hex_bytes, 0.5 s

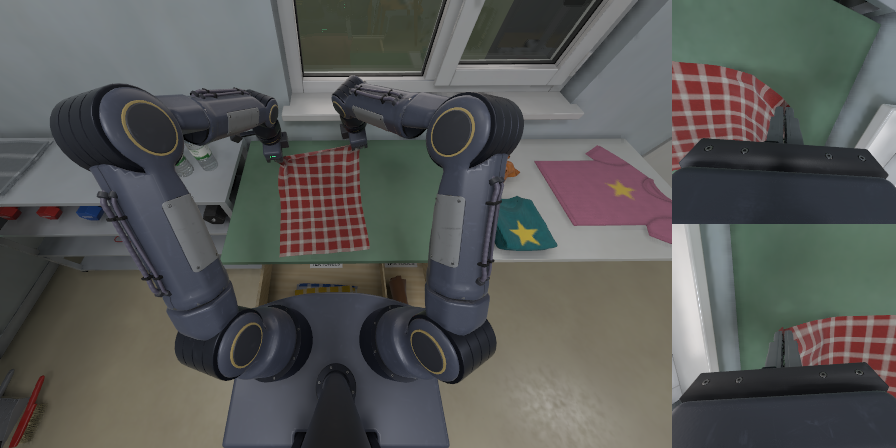R 78 511 594, 20 91 36, 13 34 -93, 2. L -188 536 558, -4 96 29, -13 -29 95, 2. Base. Head 0 60. Camera 1481, 0 87 50, 100 0 0

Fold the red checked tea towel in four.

7FD77284886A80B83BFFF7F08BD84B78A7F482FFFF800800800800800
